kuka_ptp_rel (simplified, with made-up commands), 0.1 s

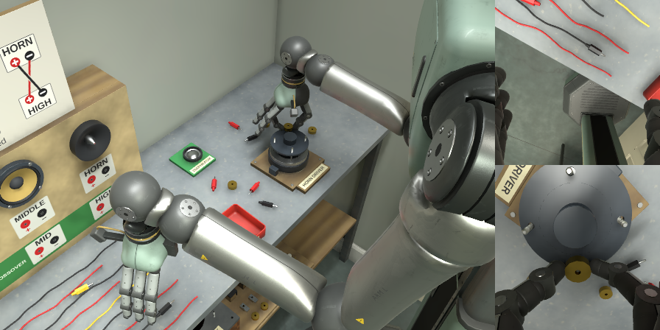R joints -10 -5 27 111 1 -100 -48, 359 -391 110, 0 0 -100, 95 32 0, 21, tips 0 -20 144, 23 86 141, 0 19 146, -23 88 140. L joints 10 3 -10 104 11 -114 90, 501 194 201, 0 0 -100, 0 -100 0, 126, tips 0 76 145, 23 -74 147, 0 -74 147, -23 -74 147. Torso joints 923. Base. Camera 226 616 1001, 17 -67 -72, -97 -25 1

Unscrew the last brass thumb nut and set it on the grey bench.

R: GRIP(6.0)
R: SET_thumb({thumb_x 0.0, thumb_y 1.5, thumb_z 0.0})
R: SET_index({index_x 0.0, index_y -1.7, index_z 0.5})
R: SET_middle({middle_x 0.0, middle_y -1.5, middle_z -0.5})
